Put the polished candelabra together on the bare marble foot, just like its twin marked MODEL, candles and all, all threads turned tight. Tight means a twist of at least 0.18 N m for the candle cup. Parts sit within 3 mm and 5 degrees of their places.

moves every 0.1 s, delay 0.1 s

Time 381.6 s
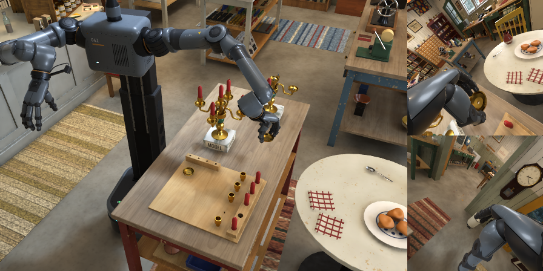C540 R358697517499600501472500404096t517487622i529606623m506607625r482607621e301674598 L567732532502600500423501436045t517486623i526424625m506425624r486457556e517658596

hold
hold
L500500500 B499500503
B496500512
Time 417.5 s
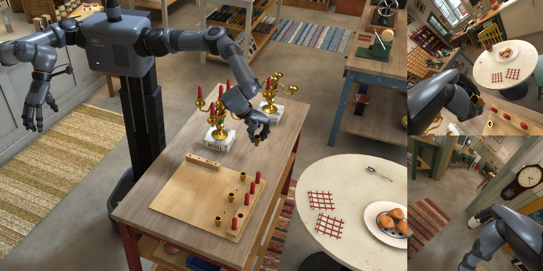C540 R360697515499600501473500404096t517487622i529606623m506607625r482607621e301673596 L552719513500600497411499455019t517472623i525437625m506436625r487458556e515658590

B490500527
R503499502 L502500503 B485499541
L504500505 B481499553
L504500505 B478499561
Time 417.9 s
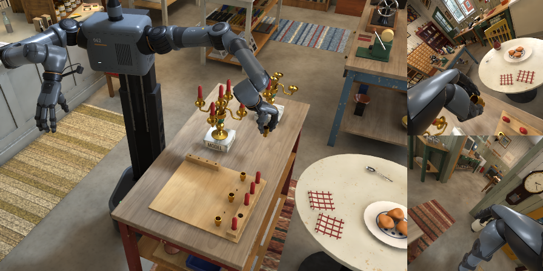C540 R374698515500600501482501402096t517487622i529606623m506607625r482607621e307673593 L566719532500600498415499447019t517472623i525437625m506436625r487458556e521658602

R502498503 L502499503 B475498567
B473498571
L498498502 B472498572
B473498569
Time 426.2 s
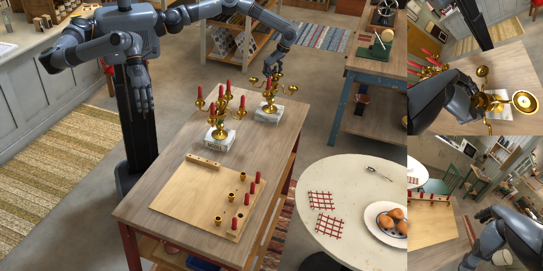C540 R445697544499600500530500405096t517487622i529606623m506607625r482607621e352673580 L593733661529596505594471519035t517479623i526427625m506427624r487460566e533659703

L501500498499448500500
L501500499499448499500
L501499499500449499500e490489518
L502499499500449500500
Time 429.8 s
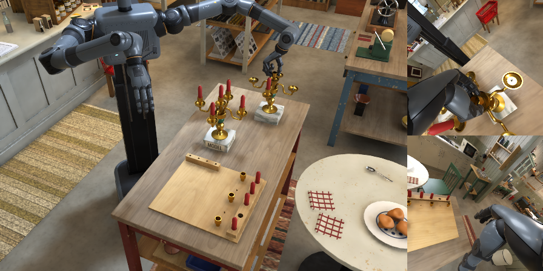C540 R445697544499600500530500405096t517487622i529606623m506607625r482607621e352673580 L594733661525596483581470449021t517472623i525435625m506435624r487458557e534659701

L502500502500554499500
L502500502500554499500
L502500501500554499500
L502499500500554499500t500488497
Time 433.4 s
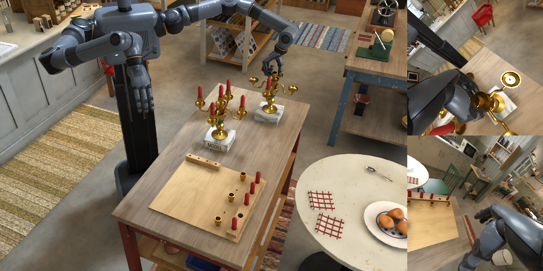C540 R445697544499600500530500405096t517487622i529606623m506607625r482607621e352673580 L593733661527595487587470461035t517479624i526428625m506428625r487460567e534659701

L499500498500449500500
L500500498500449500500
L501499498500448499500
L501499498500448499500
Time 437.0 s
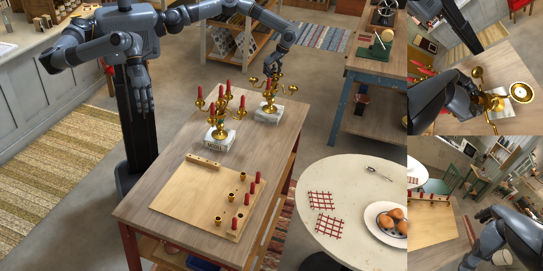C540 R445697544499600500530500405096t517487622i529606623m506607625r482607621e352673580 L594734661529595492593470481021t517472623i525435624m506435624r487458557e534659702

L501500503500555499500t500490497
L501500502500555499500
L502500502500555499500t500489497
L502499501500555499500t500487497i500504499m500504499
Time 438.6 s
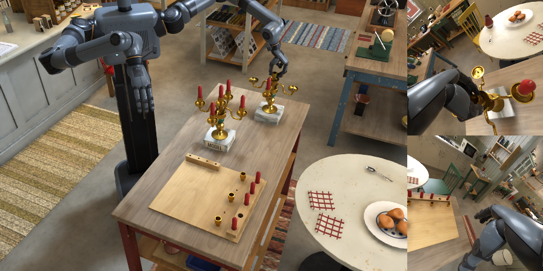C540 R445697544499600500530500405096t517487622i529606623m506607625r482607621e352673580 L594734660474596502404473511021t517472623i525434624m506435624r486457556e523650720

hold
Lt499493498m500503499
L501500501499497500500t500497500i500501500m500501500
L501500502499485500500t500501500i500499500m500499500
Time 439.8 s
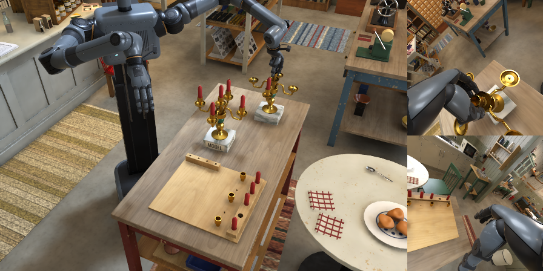C540 R445697544499600500530500405096t517487622i529606623m506607625r482607621e352673580 L594734661490596472457471415035t517479623i526428624m506428624r487459561e528651712

L497500500501446500500r500500503
L497500500501446500500
L497500499500445501500
L498500499500445501500r500500501
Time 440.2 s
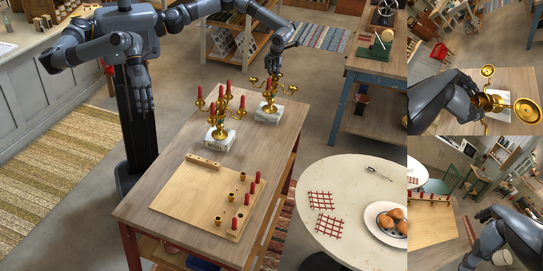C540 R445697544499600500530500405096t517487622i529606623m506607625r482607621e352673580 L594734661512595473535470411035t517479624i526428624m506427624r487460566e532656705

L498500499500446500500
L498500498500446500500
L498500498500446500500
L499500498500446500500
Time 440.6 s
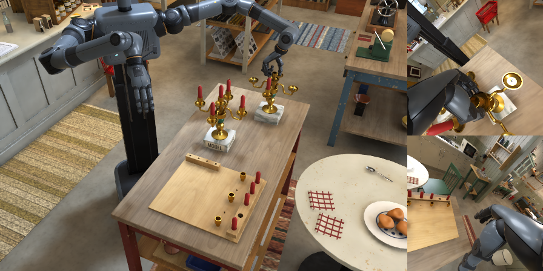C540 R445697544499600500530500405096t517487622i529606623m506607625r482607621e352673580 L593734661528595489590470467035t517479624i526428624m506427624r487460567e534659701

L500500498500446500500
L500500498500446500500
L501499498499446499500
L501499498499445499500
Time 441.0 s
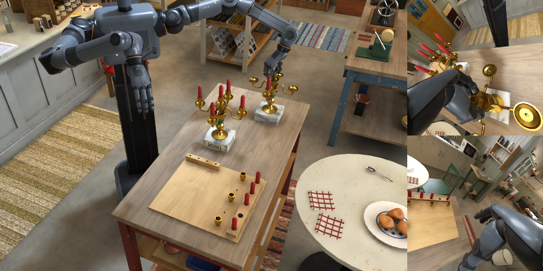C540 R445697544499600500530500405096t517487622i529606623m506607625r482607621e352673580 L593734661526596513585471544035t517479624i526428624m506427624r487460567e533659704

L501499499500445500500
L502500499500446500500e489490519
L502500499499446499500
L502500499499444499500
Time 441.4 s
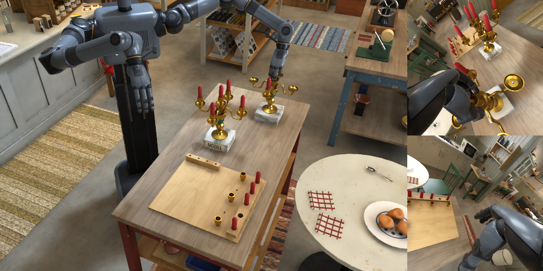C540 R445697544499600500530500405096t517487622i529606623m506607625r482607621e352673580 L594733661509596527527472592035t517479624i526428624m506427624r487460567e529653711

L502500502500448500500
L501500501500455500500
L501500500499464499500
L501500500499480499500
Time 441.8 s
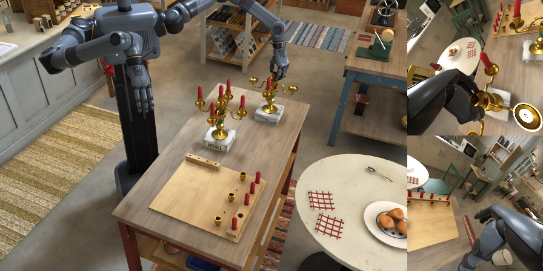C540 R445697544499600500530500405096t517487622i529606623m506607625r482607621e353673580 L594733661488596523454474585035t517479624i526428624m506427624r487460567e525649717

L500499500500494500500
hold
hold
L500500500500500500500
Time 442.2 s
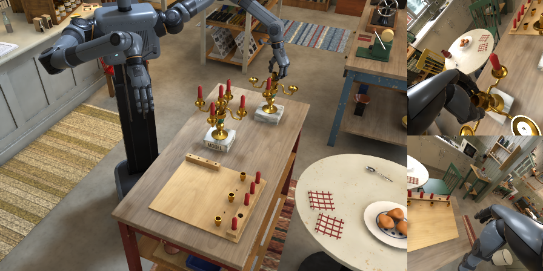C540 R445697544499600500530500405096t517487622i529606623m506607625r482607621e352673580 L594733660484597520439474575035t517479624i526428624m506427624r487460567e524647718

hold
L499500500t500494500i500504500m500505500
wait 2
L500500500500501500500t500495500i500504500m500505500
L500500500500508500500i500504500
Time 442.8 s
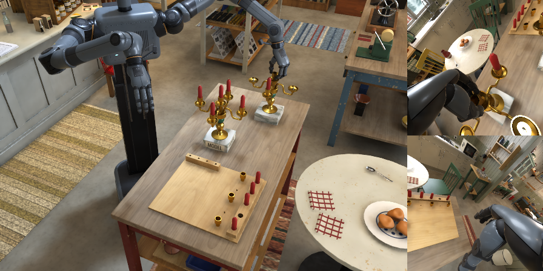C540 R445697544499600500530500405096t517487622i529606623m506607625r482607621e352673580 L594733660484597520439474575026t517474624i526431624m506432624r487460567e524647718

L499500500500521500500t499500500i500501500m500501500
L498500500500534500500t500491497i500503499m500503498r500500499
L497500500500544500500t501483495i500506498m500507497r500500497
L497500500500550500500t502483495i499507498
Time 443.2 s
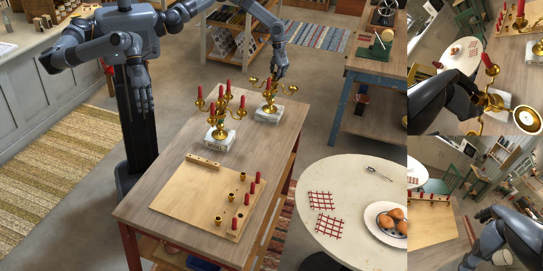C540 R445697544499600500530500405096t517487622i529606623m506607625r482607621e352673580 L594733660491597525464474590023t517472624i525433624m506434624r487460567e525649717

L497500500500553500500i499508498m500508497r500500497
L497500501500554500500r500500497
L497500501501554500500t501486496i499507499r500500497
L497500502501554500500m500507498r500500497
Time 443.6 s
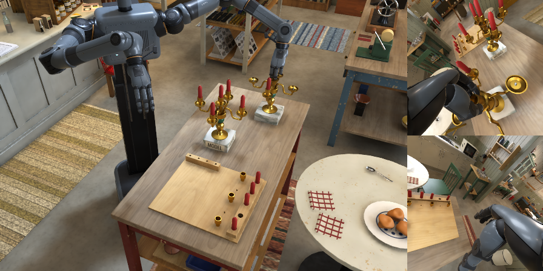C540 R446697544499600500530500405096t517487622i529606623m506607625r482607621e352673580 L594734661512596524537473589020t517471623i525434624m506435624r487460563e529654711

L497500502501553500500t501486496i500506499m500506499r500500497
L497500503501554500500t501487497i500505499m500505499
L498500503500554499500t501488497i500504499m500504499r500499497
L499500503500553499500t501489497i500503499m500503499
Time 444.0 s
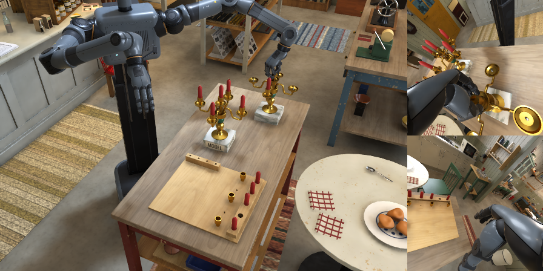C540 R446697544499600500530500405096t517487622i529606623m506607625r482607621e352673580 L594734661528596508590471533020t517472624i525435624m506435624r487460559e533658704

L500500503501553499500t501490497i500502499m500502499
L500500503501554499500t501491498r500499499
L500500503501554499500t500492498i500501500
L501500503501553499500t500489497i500502499r500499499
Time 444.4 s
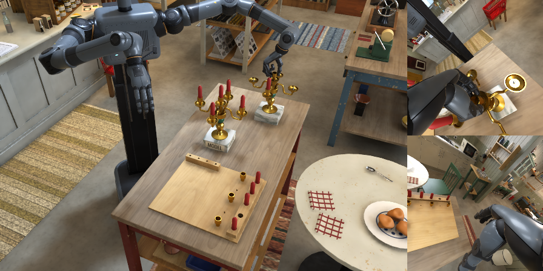C540 R445697544499600500530500405096t517487622i529606623m506607625r482607621e352673580 L594734661526595485585470457021t517472624i525435624m506436624r487458557e534659701

L502499503501554499500t500488497i500503499
L502500502500554499500
L502500502500554499500t500487496i500504499m500503499
L502499501500554499500t500487496m500504499
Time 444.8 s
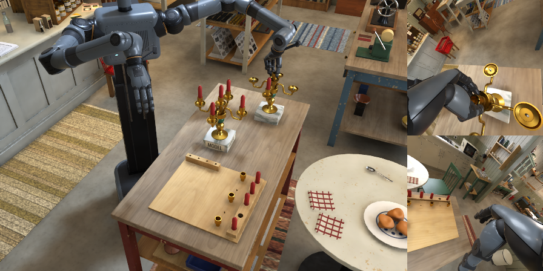C540 R445697544499600500530501405096t517487622i529606623m506607625r482607621e352673580 L594734660509595471527470409021t518472623i525434624m506435624r486457556e532656705

L502499501500554499500t500486496e490490518
L502500500500554499500i500505499
L502500500499554499500
L502500500499554499500m500505499e489495519
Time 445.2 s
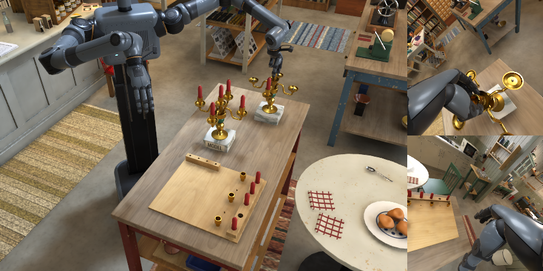C540 R445697544499600500530501405096t517487622i529606623m506607625r482607621e352673580 L594734660487596475451471418020t518471623i525434624m506435624r486457556e528652712

L501500499499554499500
L501500499499550499500
L501500499499543499500
L501500500499530500500
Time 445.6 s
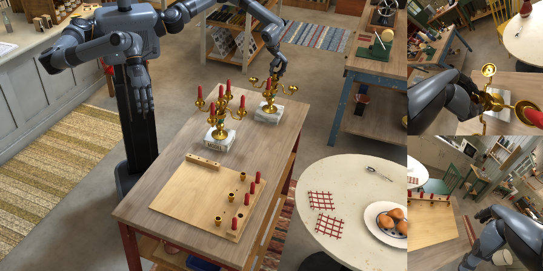C540 R445697544499600500530500405096t517487622i529606623m506607625r482607621e353673580 L594734660474596492407473477020t518471623i525434624m506435624r486457556e524650718

L501500500499513500500t499488497m500504499
hold
hold
Lt500494499i500502500m500502500
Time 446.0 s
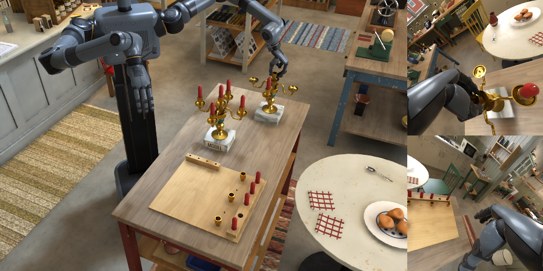C540 R445697544499600500530500405096t517487622i529606623m506607625r482607621e352673580 L594734660473596499404474503020t517472623i525434624m506435624r486457556e523650720

L500500501499497500500t501500500i500499500m500501500
L500500502499485500500t501501500m500499500
L500500502500471500500t500501500i500498500m500498500
L500500502500460500500t500501500i500498500m500497500
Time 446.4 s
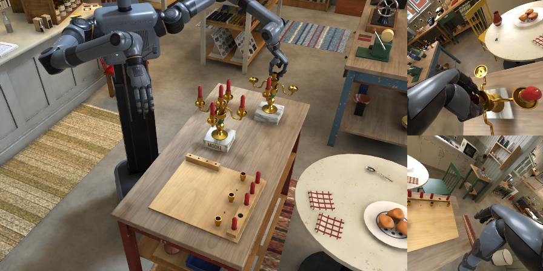C540 R445697544499600500530500405096t517487622i529606623m506607625r482607621e352673580 L594734660474596495404474493023t518473624i525433624m506435624r486457556e523649720

L499500501500453501500t500502500i500497500m500497500
L499499501500449501500t500505499i500495500m500494500r500501504
L499500501501448500500i500497500r500501505
L499500501501448500500t500503500i500498500r500500506
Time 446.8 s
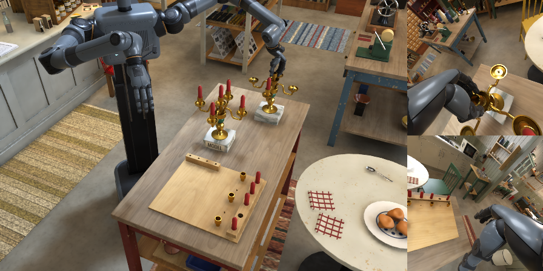C540 R445697544499600500530500405096t517487622i529606623m506607625r482607621e352673580 L594734661481596478430471435029t517476624i526430624m506431624r487458557e526650715

L498500501500449500500r500501506
L497500501500449500500r500501505
L497500500500448501500i500499500r500501504
L497500500500448501500
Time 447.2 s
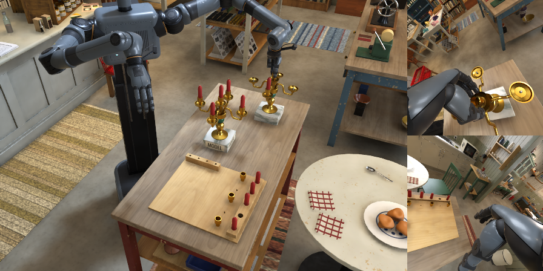C540 R445697544499600500530500405096t517487622i529606623m506607625r482607621e352673580 L594734661501595470497470405035t517479624i526428624m506427624r487459565e530654708

L498500499500449500500
L498500499501449500500
L498500499500449501500
L498500499500449500500
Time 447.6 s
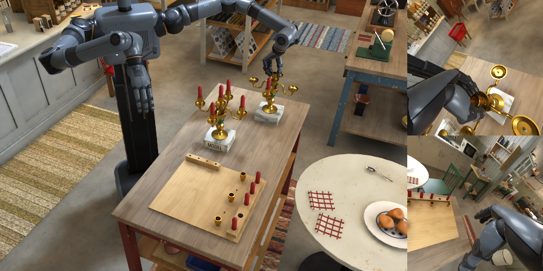C540 R445697544499600500530500405096t517487622i529606623m506607625r482607621e352673580 L594734661521595478566470431035t517479624i526427624m506427624r487459566e533658702

L498500498500449500500
L499500498500449500500
L500500498500449500500
L500500498500449500500
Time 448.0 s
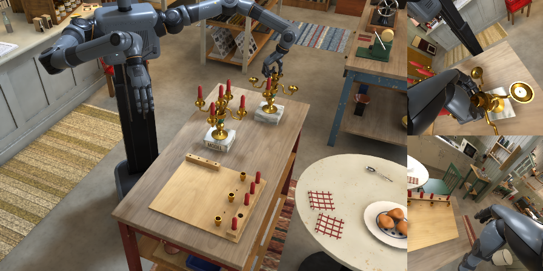C540 R445697544499600500530500405096t517487622i529606623m506607625r482607621e352673580 L593734661530596498595470498035t517479624i526427624m506427624r487459566e534660702

L500500498499448500500
L501499499499449500500
L501499499500449500500
L501499499500449499500e490488518
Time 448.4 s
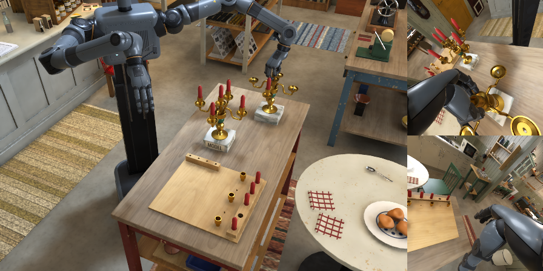C540 R445697544499600500530500405096t517487622i529606623m506607625r482607621e352673580 L594734660521596518569472566035t517479624i526427624m506427624r487459566e532657706

L502500499500449499500
L501500499499449500500
L502500501499450500500
L502499500500456499500
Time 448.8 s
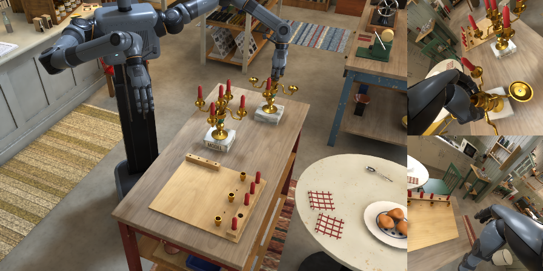C540 R445697544499600500530500405096t517487622i529606623m506607625r482607621e352673580 L594734660501596527502473596035t517479624i526427624m506427624r487459566e528652713

L501499500500464499500
L500500500499479500500
hold
hold
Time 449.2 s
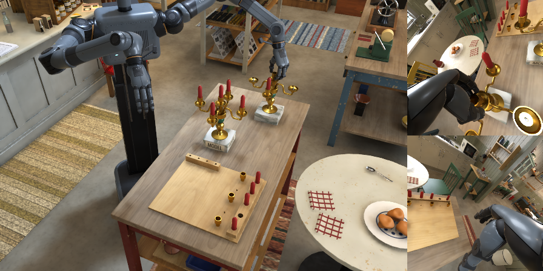C540 R445697544499600500530500405096t517487622i529606623m506607625r482607621e353673580 L594734660488597523454474585035t517479624i526427624m506427624r487459566e524648717

hold
Lt500495500i500504500m500505500
hold
L500499500501501499500t500495500i500504500m500505500
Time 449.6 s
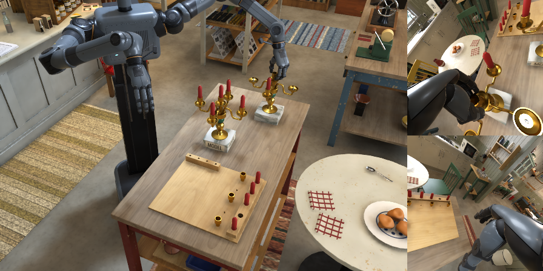C540 R446697544499600500530500405096t517487622i529606623m506607625r482607621e352673580 L594734660488597522453474585034t517478624i526428624m506428624r487459566e524648717

L500499500501504499500t500496500i500504500m500505500
L499500500500515500500t500496500i500504500
L498500500500529501500i500504500
L497501500500542500500t500496499i500501500m500502499
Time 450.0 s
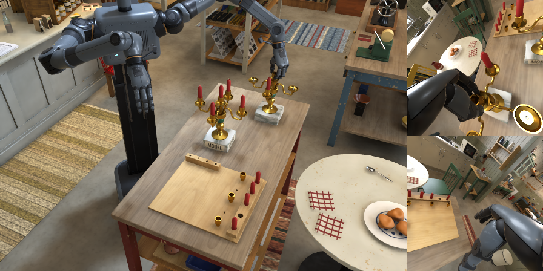C540 R445697544499600500530500405096t517487622i529606623m506607625r482607621e352673580 L594733660491597524462474589023t517473624i525433624m506434625r487459566e525648716

L497501500500550500500t501487496i500505498m500506497r500500497
L497500501500553500500t501482494i499508497m500509496
L497500501500554500500t501485495i500506498m500507497r500500497
L497500502501554500500t500488497m500507498r500500497
